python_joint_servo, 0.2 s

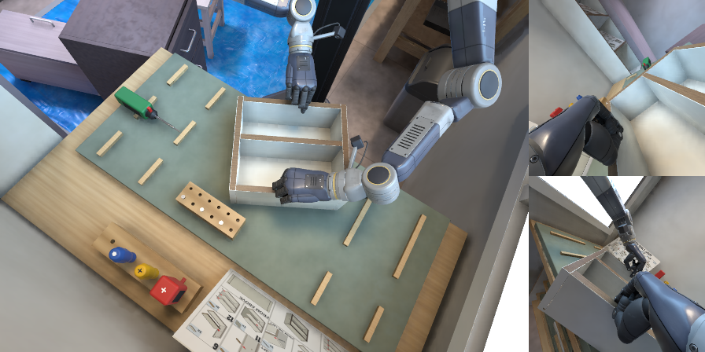R joints 39 54 -127 120 -20 -71 89, 378 17 136, 35 16 -92, 84 38 39, 0, tips 21 44 80, 16 52 126, 6 44 75, -10 40 66, -22 39 60. L joints 23 62 -74 44 118 -56 -80, 618 45 133, 9 -36 -93, -24 90 -37, 0, tips 23 -46 80, 17 -50 125, 6 -43 74, -10 -40 66, -23 -39 60. Torso joints 682. Base. Camera 873 43 840, -35 -7 -93, -36 93 7
right.servo_j([0.679, 0.949, -2.223, 2.090, -0.351, -1.232, 1.549])
right.gripper.move(0.000)
right.move_thumb(0.021, 0.044, 0.080)
right.move_index(0.016, 0.052, 0.126)
right.move_middle(0.006, 0.044, 0.075)
right.move_ring(-0.010, 0.040, 0.066)
right.move_little(-0.022, 0.039, 0.060)
left.servo_j([0.402, 1.076, -1.292, 0.767, 2.053, -0.975, -1.396])
left.gripper.move(0.000)
left.move_thumb(0.023, -0.046, 0.080)
left.move_index(0.017, -0.050, 0.125)
left.move_middle(0.006, -0.043, 0.074)
left.move_ring(-0.010, -0.040, 0.066)
left.move_little(-0.023, -0.039, 0.060)
torso.move(0.682)
base.move(0.000, 0.000, 0.000)

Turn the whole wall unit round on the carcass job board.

right.servo_j([0.749, 1.000, -2.286, 2.118, -0.361, -1.167, 1.568])
right.move_index(0.022, 0.027, 0.115)
left.servo_j([0.451, 1.070, -1.290, 0.786, 2.038, -0.977, -1.392])
left.move_thumb(0.018, -0.043, 0.081)
left.move_index(0.016, -0.049, 0.125)
left.move_middle(0.006, -0.043, 0.075)
left.move_ring(-0.010, -0.040, 0.067)
